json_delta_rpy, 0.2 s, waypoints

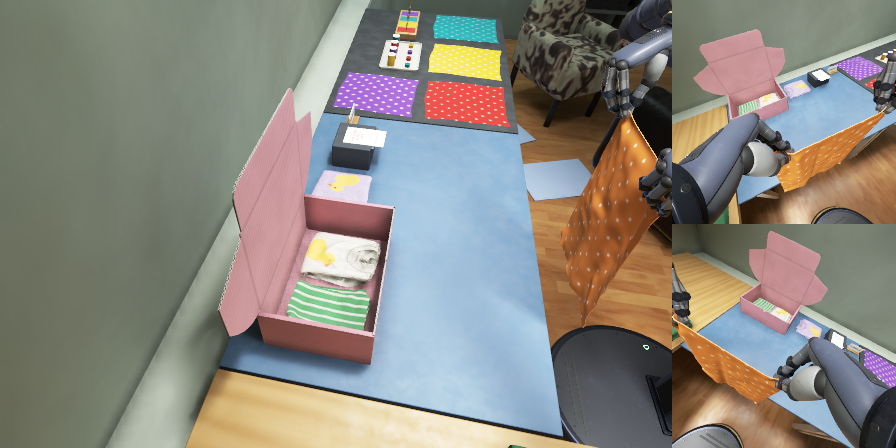R 433 -100 1172, -11 30 -95, 99 10 -9, 0, tips 14 42 124, 22 49 125, 8 51 127, -13 47 121, -28 50 110. L 433 110 1171, -12 -43 -90, -99 10 8, 0, tips 14 -47 123, 22 -53 126, 5 -53 127, -12 -47 121, -28 -49 110. Base. Camera 812 648 1588, 14 -66 -73, -98 -19 -1

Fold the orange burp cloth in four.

{"right": {"position": {"x": -4.4, "y": -2.2, "z": -19.6}, "rotation": {"roll": -1.0, "pitch": -0.1, "yaw": 0.0}, "thumb": {"thumb_x": 6.0, "thumb_y": 38.1, "thumb_z": -23.0}, "index": {"index_x": -3.7, "index_y": -22.5, "index_z": -11.7}, "middle": {"middle_x": -3.6, "middle_y": -13.0, "middle_z": -7.5}, "ring": {"ring_x": 0.0, "ring_y": 0.3, "ring_z": -0.3}, "little": {"little_x": 0.1, "little_y": 0.0, "little_z": 0.0}}, "left": {"position": {"x": -4.7, "y": 1.4, "z": -25.0}, "rotation": {"roll": 0.5, "pitch": 0.2, "yaw": -0.4}, "thumb": {"thumb_x": 6.4, "thumb_y": -32.8, "thumb_z": -20.3}, "index": {"index_x": -3.5, "index_y": 25.7, "index_z": -12.6}, "middle": {"middle_x": 0.1, "middle_y": 15.5, "middle_z": -8.4}, "ring": {"ring_x": 0.0, "ring_y": -0.9, "ring_z": -0.1}, "little": {"little_x": 0.1, "little_y": -0.8, "little_z": 0.0}}, "base": {"forward": -0.2, "left": 0.0, "turn_left": 0.0}}
